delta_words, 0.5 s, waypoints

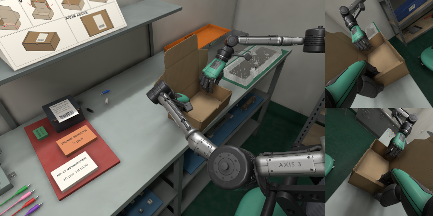R 206 630 811, -3 100 -2, -73 -4 -68, 5, tips 15 37 123, 21 56 125, 4 59 124, -12 61 121, -27 62 109. L 55 630 639, 2 100 2, -61 3 -79, 5, tips 15 -36 124, 21 -55 125, 3 -57 124, -12 -59 121, -27 -58 109. Base. Camera 1470, -2 67 74, 100 3 0

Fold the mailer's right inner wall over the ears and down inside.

R left 19 down 3 away 19 cw 3 close 5t501512496i499494498m500498500r500500500l499498500 L left 27 down 2 away 26 tipaway 0 close 5t502488497i500505498m500502499r500500500l499503499 B500500500
